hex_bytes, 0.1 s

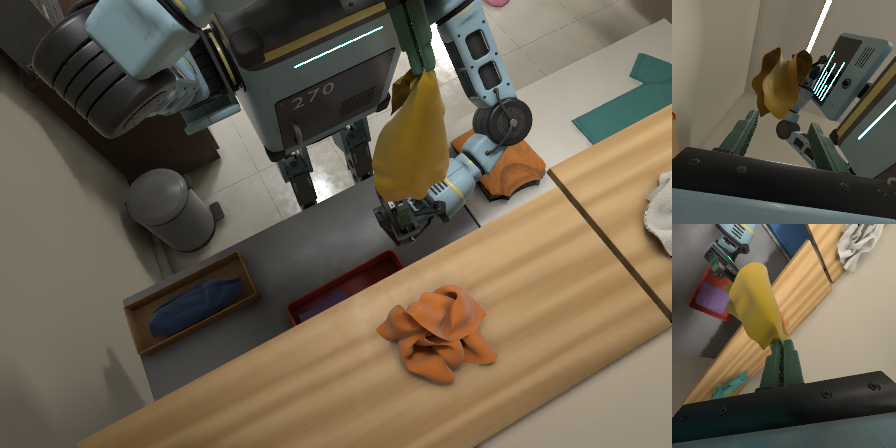R 73 356 334, 35 82 -46, 91 -40 -2, 2. L 65 671 330, -15 -99 -6, -36 -1 93, 65. Base. Camera 1045, -5 93 37, 100 6 0

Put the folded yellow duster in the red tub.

8208467EF800800800F8F81F7BC82C7EC8807E968B800800800
